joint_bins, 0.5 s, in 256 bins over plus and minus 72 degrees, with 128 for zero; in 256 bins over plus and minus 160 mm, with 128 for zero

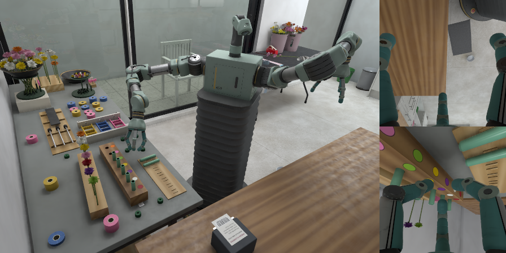R joints 65 66 -82 112 70 -58 -20, 542 -311 104, 55 20 -81, -8 98 19, 34, tips 0 -25 147, 22 12 147, -22 12 146. L joints 119 29 46 124 12 120 64, 47 502 406, 0 0 -100, 0 -100 0, 142, tips 0 82 147, 71 -41 147, -71 -41 147. Torso joints 396. Base. Camera 1363 370 858, -78 -36 -51, -44 90 4

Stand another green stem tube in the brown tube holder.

139 93 101 147 135 43 134 60 128 128 128 128 128 128 128 128 128 128 128 128 128 128 128 128 255 128 128 128 128 128 128 128 128 128 128 128 128 128
